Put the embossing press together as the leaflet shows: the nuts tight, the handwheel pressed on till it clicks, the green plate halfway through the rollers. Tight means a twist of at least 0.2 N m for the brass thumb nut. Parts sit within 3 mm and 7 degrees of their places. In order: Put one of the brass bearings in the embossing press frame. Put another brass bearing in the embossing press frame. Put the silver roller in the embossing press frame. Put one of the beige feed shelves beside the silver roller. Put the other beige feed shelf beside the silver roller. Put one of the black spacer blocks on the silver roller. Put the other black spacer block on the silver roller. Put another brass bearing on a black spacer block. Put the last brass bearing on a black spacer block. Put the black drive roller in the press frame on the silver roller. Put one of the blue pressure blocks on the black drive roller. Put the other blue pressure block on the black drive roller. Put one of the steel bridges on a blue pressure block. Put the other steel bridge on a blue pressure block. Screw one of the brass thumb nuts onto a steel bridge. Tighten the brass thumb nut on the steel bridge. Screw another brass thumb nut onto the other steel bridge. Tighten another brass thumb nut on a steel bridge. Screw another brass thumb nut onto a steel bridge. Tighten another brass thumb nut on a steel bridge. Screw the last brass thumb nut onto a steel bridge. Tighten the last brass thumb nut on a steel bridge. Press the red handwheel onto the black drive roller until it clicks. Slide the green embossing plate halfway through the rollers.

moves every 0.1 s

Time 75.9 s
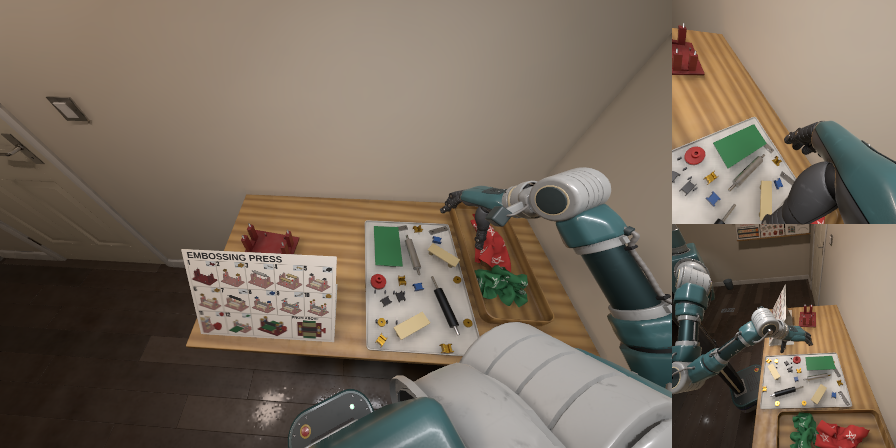C553 R574618333500600499462501592096t515488623i521606624m504606625r487607622l472604602e608597238 E477552

R499500499
Rt500506501i500494501m500494500r500494500l500496502
R499499499t500511501i500489501m500488500r500488500l500491504
Rt500511501i500488501m500488500r500488500
Rt500512500i500488500m500488500r500488500
Rt500512500i500489500m500488500r500488500l501495503
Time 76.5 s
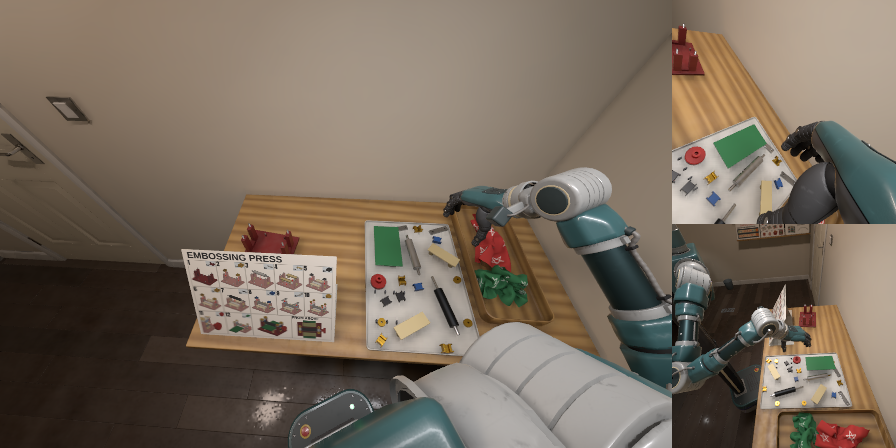C553 R574618333500600499462501592076t515501624i521591626m504593625r488593622l472596606e608597238 E477552

Rt500512500i500489500m500488500r500488500l501490503
Rt500512500i500489500m500488500r500488500l500485503
Rt500511500i500489500m500488500r500488500l500485501
Rt500509500i500495500m500495500r500495500l500489500
Rt500502500i500495500m500495500r500496500l500496500
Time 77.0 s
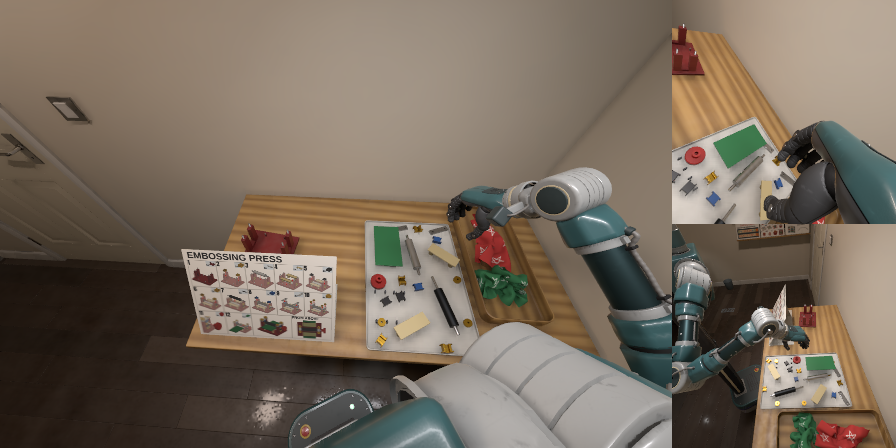C553 R574618333500600499462501592041t515519624i521575626m504575625r488575622l472577609e608597238 E477552

Rt500502500m500498500l500498500
Rt500504499i500496499
Rt501516497i500491498m500495499
Rt500503500i500498500m500499500
Rt500496501i500503501m500501500
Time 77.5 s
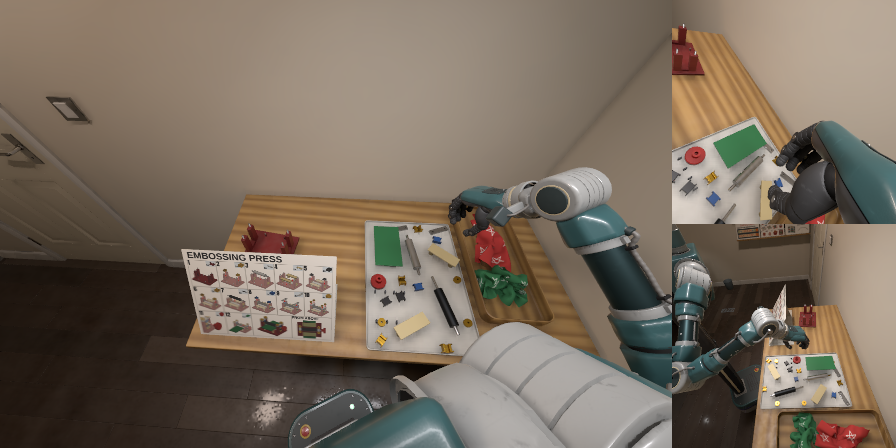C553 R574618333500600499462501592024t516529623i521567624m504570625r488573622l472575609e608597238 E477552

hold
hold
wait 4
R498499499
hold
hold
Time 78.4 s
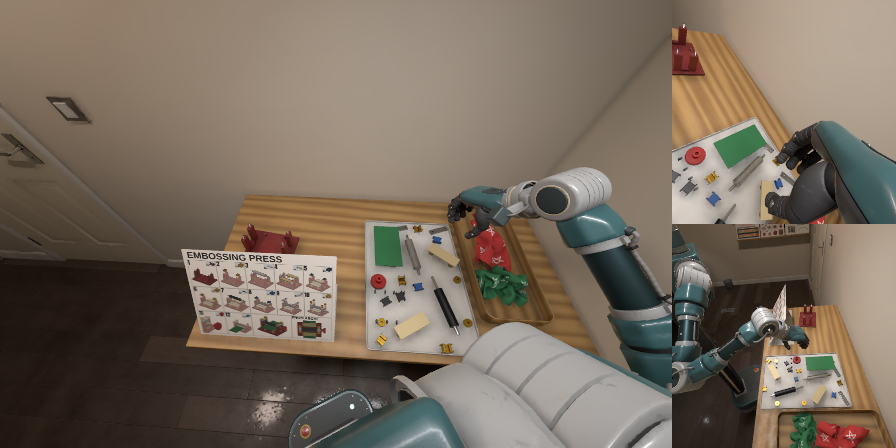C553 R574618333500600499462501592036t515521624i521572626m504573625r488573622l472575609e608597238 E477552

hold
B501502496
B505508484
R498500499 B510516468
B515524452
B519530441
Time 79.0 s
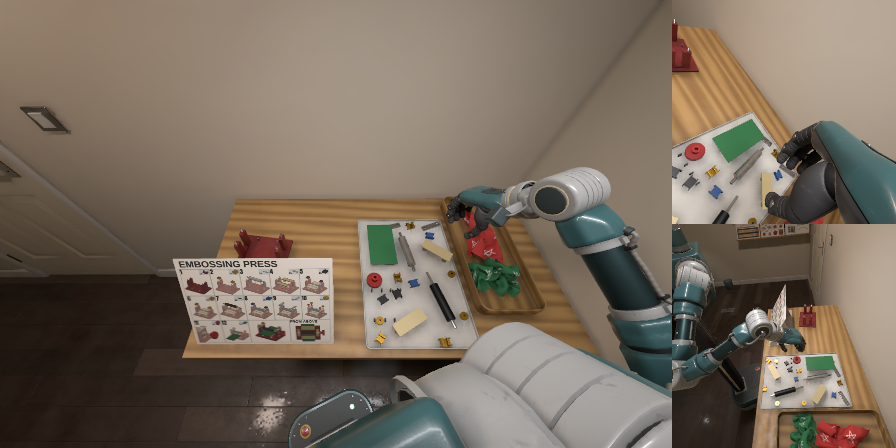C553 R573618332500600499462501592036t515521624i521572626m504573625r488573622l472575609e607597238 E477552

B522534432
B524536427
B525536426
B524535429
B521531436
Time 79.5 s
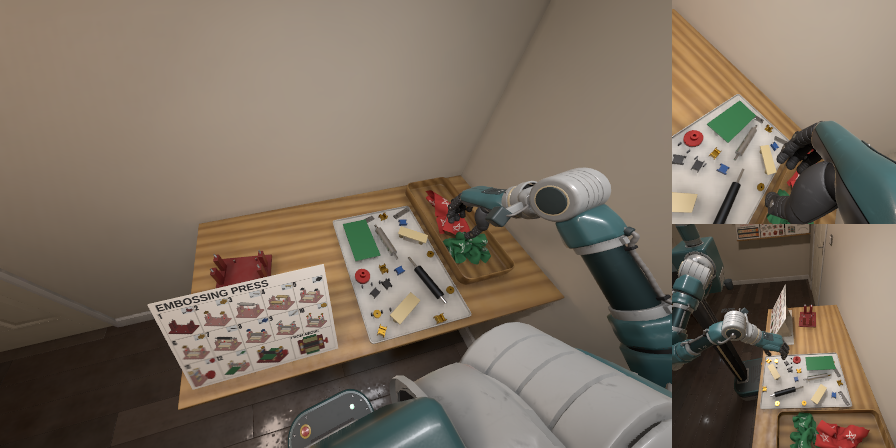C553 R573618333500600499462501592036t515521624i521572626m504573625r488573622l472575609e608597239 E477552

B517526447
B512519460
B507512476
B503504490
hold
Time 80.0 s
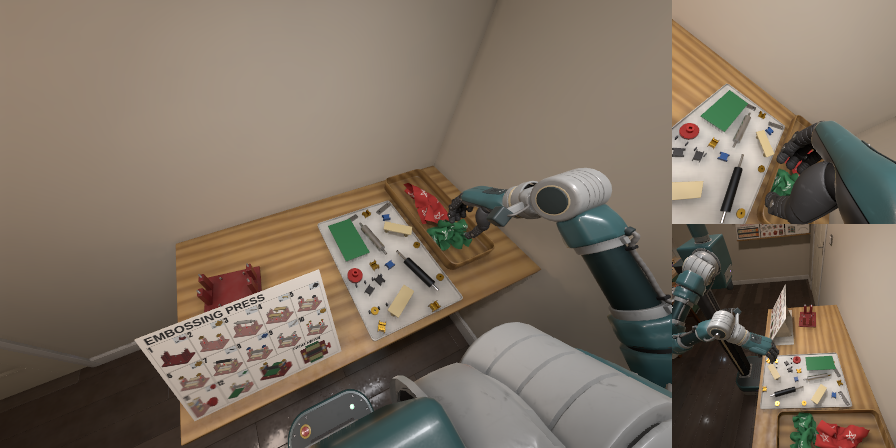C553 R574618333500600499462501592036t515521624i521572626m504573625r488573622l472575609e609597239 E477552

hold
hold
hold
hold
hold
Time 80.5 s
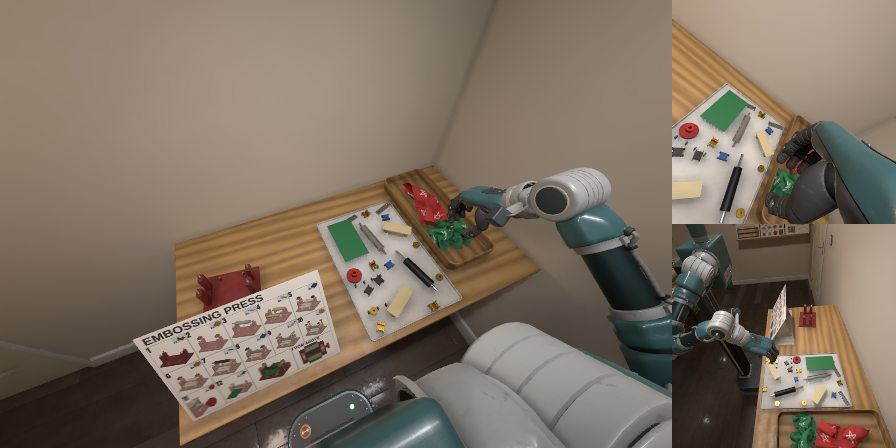C553 R573618332500600499462501592036t515521624i521572626m504573625r488573622l472575609e608597238 E477552

hold
hold
R499501499
R498505499e500506500
R498510499e500511500
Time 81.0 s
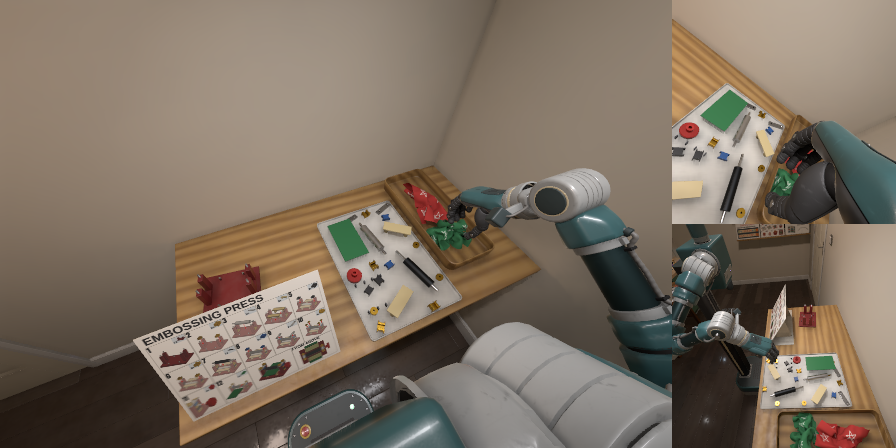C553 R573618332500600499462501592036t515521624i521572626m504573625r488573622l472575609e608597238 E477552

R499515499e500516500
R500519500e500519500
R499524500e499523499
R499526499e499523498
R499524499e499523499
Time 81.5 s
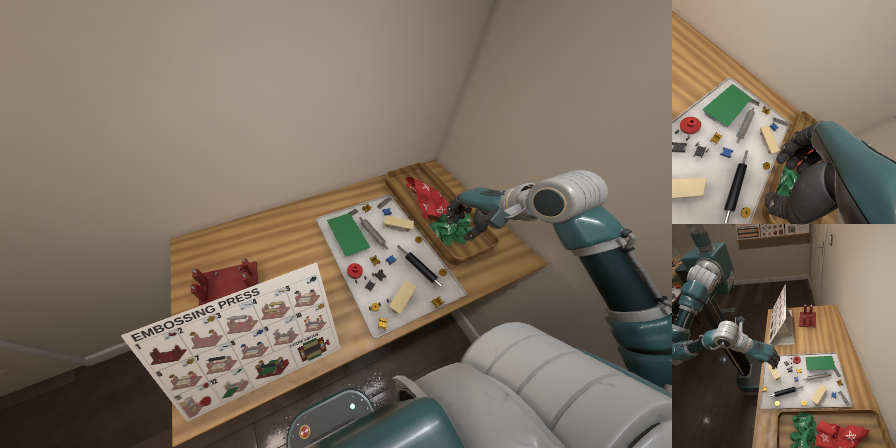C553 R573619332500600499462501592036t515521624i521572626m504573625r488573622l472575609e608597238 E477552

R499523499e500522500
R499521500e500522500
R499520499e500521500
R498520499e500521500
R498520499e500521500
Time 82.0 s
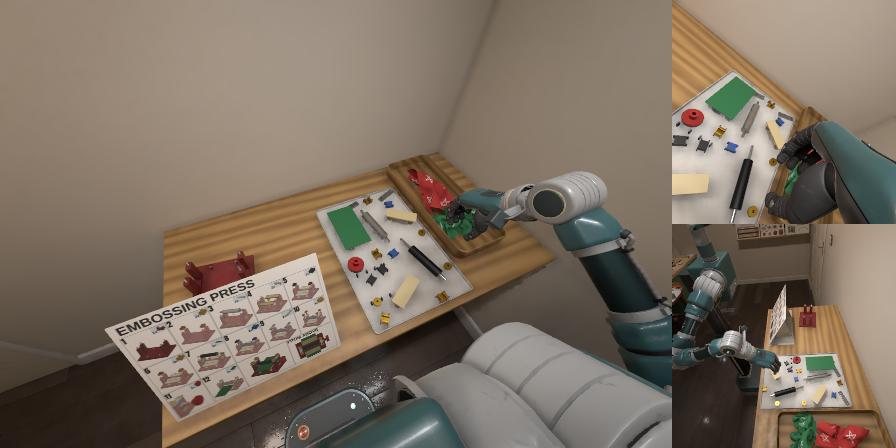C553 R573619332500600499462501592036t515521624i521572626m504573625r488573622l472575609e608597238 E477552

R499521500e500521500
R499520500e500521500
R499520499e500521500
R499521499e500522500
R499522499e500523500
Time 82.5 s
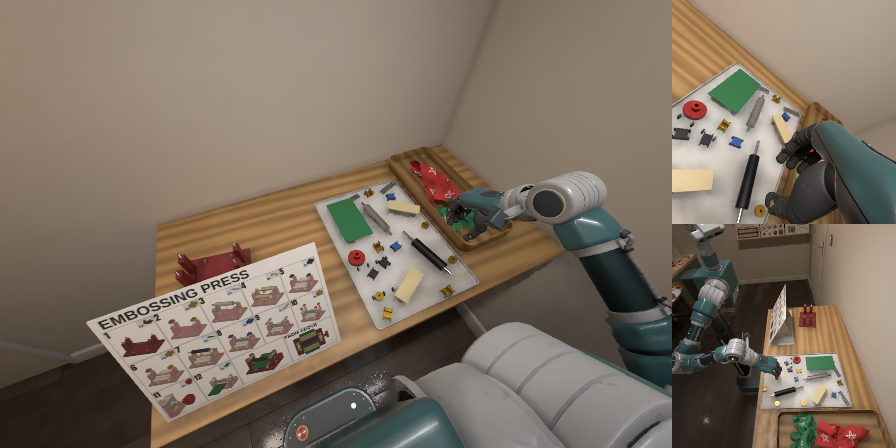C553 R573619332500600499462501592036t515521624i521572626m504573625r488573622l472575609e608597238 E477552

R499522499e500523500
R499521500e500523500
R499521500e500522500
R499520500e500521500
R499521499e500521499
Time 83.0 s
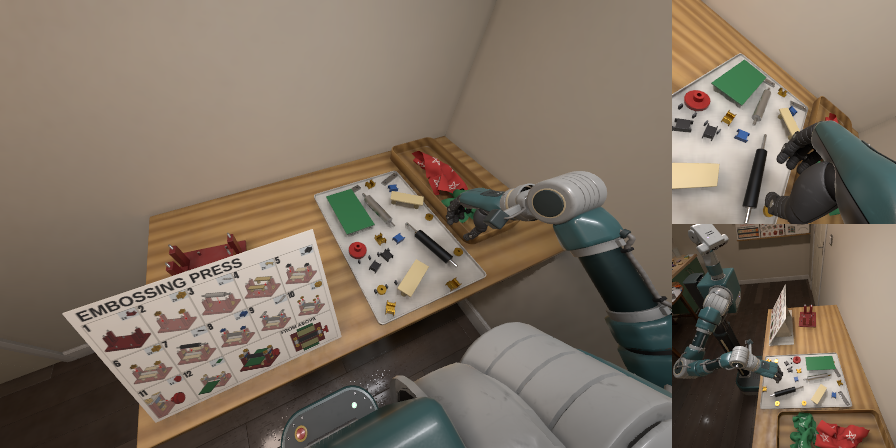C553 R573619333500600499462501592036t515521624i521572626m504573625r488573622l472575609e608597238 E477552

R499521499e500522500
R499522499e500523500
R499521500e500523500
R499520500e500521500
R499516499e501519501
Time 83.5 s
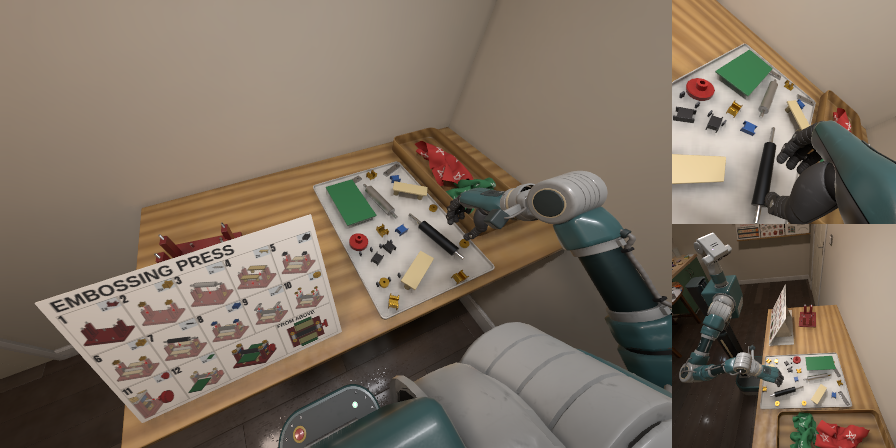C553 R573619333500600499462501592036t515521624i521572626m504573625r488573622l472575609e608597238 E477552

R499511499e501516502
R499505499
hold
hold
hold
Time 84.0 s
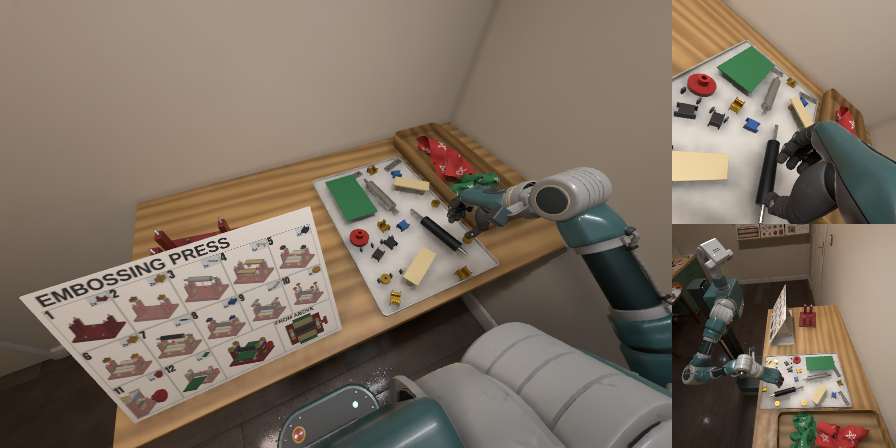C553 R573618332500600499462501592036t515521624i521572626m504573625r488573622l472575609e608597239 E477552

hold
Re494510502
Re485525507
R500500500e476536511
Re472538514
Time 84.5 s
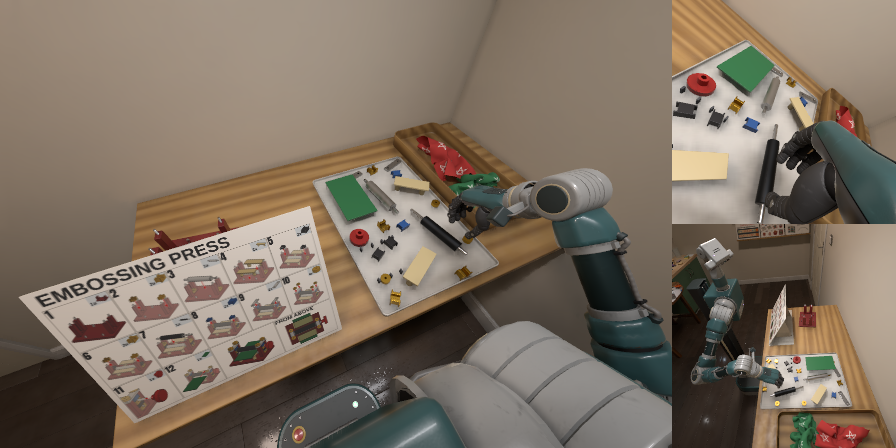C553 R574618333500600499462501592036t515521624i521572626m504573625r488573622l472575609e603605241 E477552

R499500499e470535516
Re468533517
R499500499e466530520
Re464528522
R500501499e464525523
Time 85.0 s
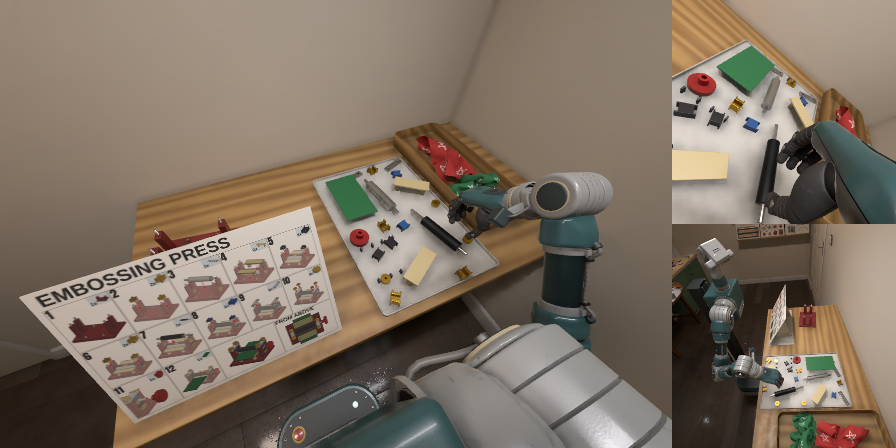C553 R574618333500600499461501592036t515521624i521572626m504573625r488573622l472575609e586622251 E477552

Re463521524
Re463517525
Re463514527
R499500499e466510525
Re478505516
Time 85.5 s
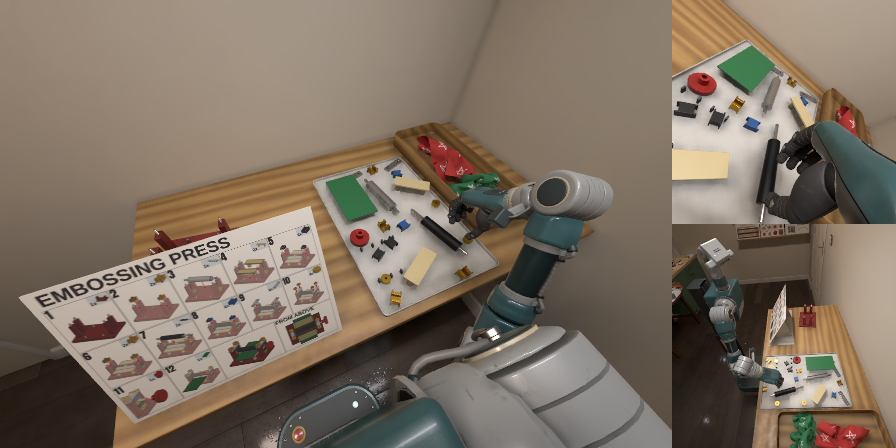C553 R574618333500600499461501592036t515521624i521572626m504573625r488573622l472575609e567631263 E477552

hold
hold
hold
hold
hold
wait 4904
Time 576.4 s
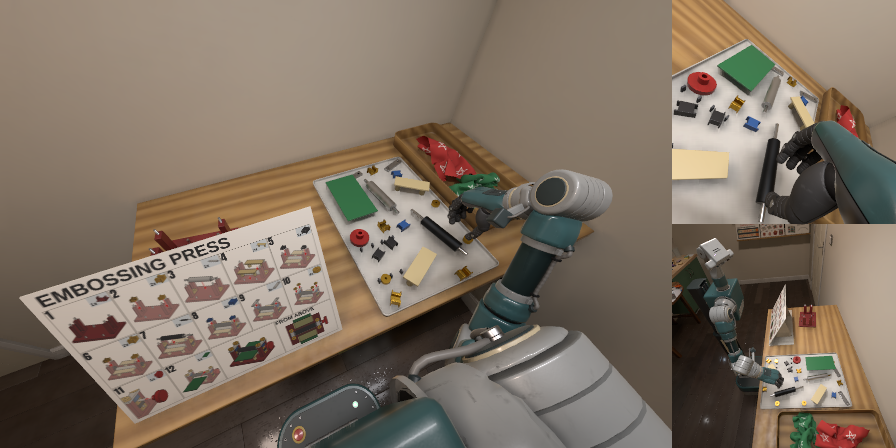C553 R574618333500600499461501592036t515521624i521572626m504573625r488573622l472575609e565631265 E477552

R500482499e522490502
R499464499e544478504
R500448498e559465508
R499441498e560455512
R499437499e556447514
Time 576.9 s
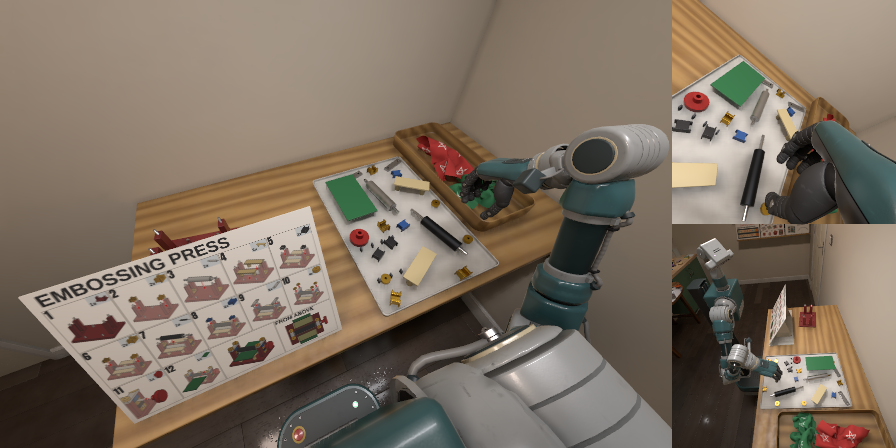C553 R574596333501600499461501592036t515521624i521572626m504573625r488573622l472575609e586618268 E477552

R499437499e552441511
R499442498e547439504
R498450498e537445500
R498470499e520467499
R499488499
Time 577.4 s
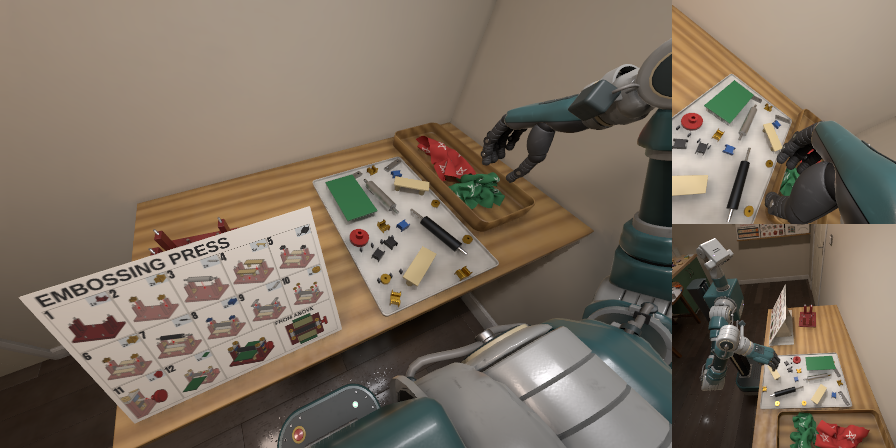C553 R573573333500600499462501592036t515521624i521572626m504573625r488573622l472575609e607590271 E477552

hold
hold
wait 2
R499500499
R498500500500501501500
R496501501499502502500
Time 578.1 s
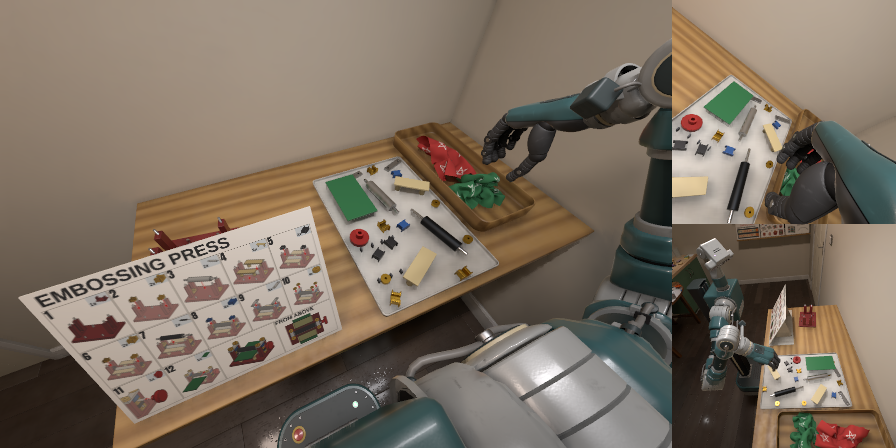C553 R573573333499600499463501593036t515521624i521572626m504573625r488573622l472575609e607590271 E477552

R494502502498503504500e497504503
R492502504496505506500e495505506
R490503506495506508500e493506508
R488503507495507510500e493506508
R486504509494509511500e492507510
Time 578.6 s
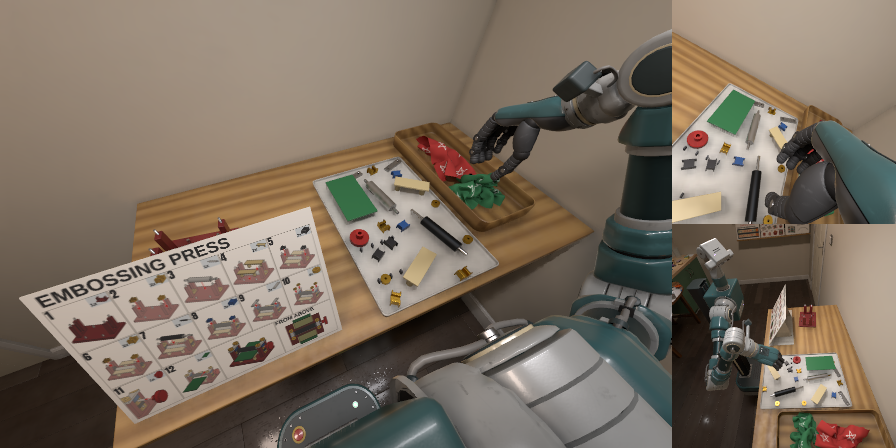C553 R568575336485599492472504596036t515521624i521572626m504573625r488573622l472575609e605592274 E477552

R483503511492510512500e490507514
R480503512491511513500e488506516
R477503514490512514500e487506517
R473502515489512514500e486505519
R469501515488510513500e483504522
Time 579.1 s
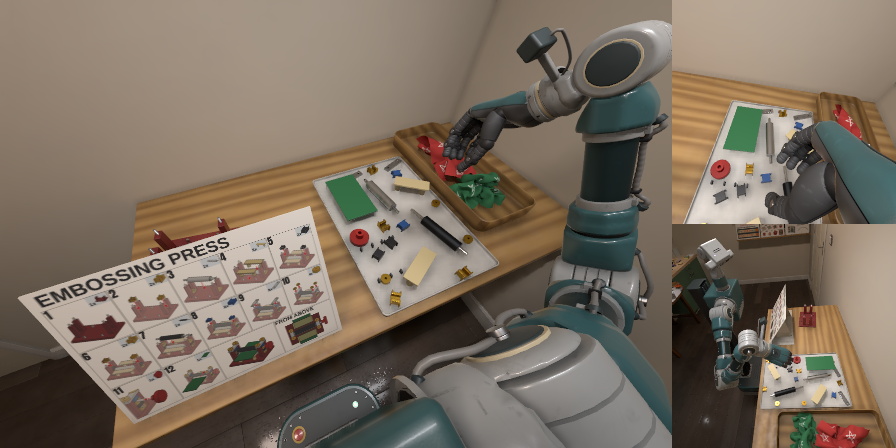C553 R556576343460589480490517598036t515521624i521572626m504573625r488573622l472575609e599594283 E477552

R463500514488507512500e481503524
R455500513489503511500e478503525
R446499509491497510500e475504526
R440497504493492509500e473502527
R435495500494489508500
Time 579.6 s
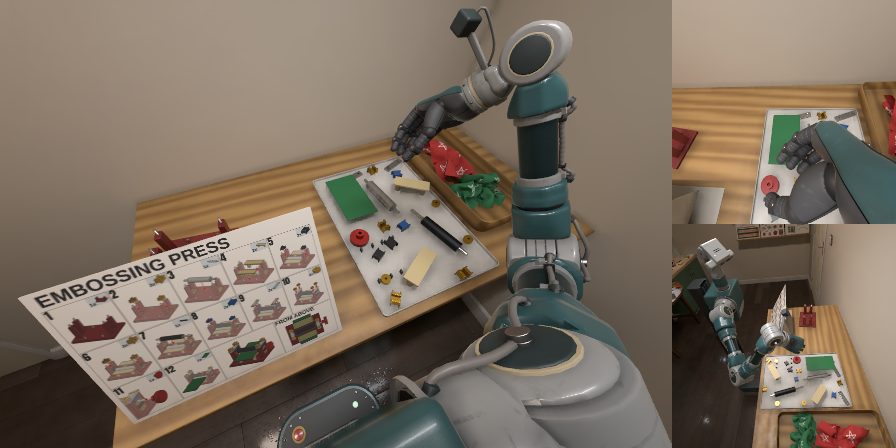C553 R529575348447576463482533593036t515521624i521572626m504573625r488573622l472575609e587595296 E477552

R433492496495488506500
R431489492495487504500e469491529
R431487487495487503500e469486528
R432485482496487501500e468482527
R434484477497487499500e467479526
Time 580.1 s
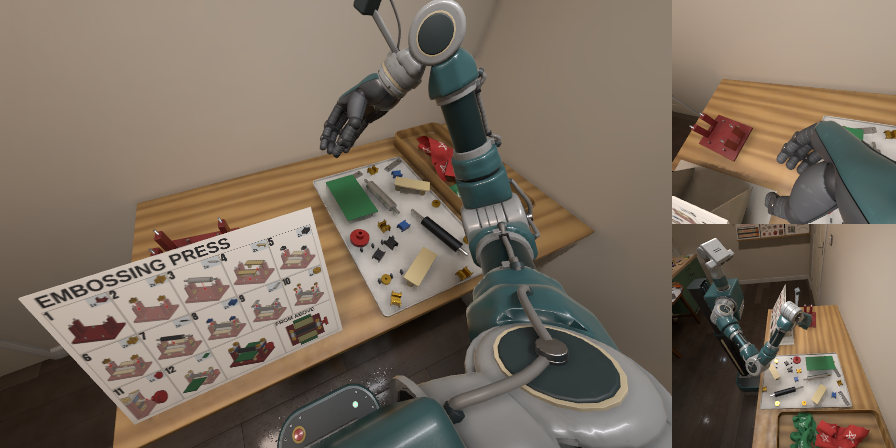C553 R494569342454570445460539583036t515521624i521572626m504573625r488573622l472575609e571589312 E477552

R436485473498486497500e467475525
R440486470499486496500e468471523
R444488467500487494500e469469520
R449490465501488493500e470466517
R454493465502490492500e471464514
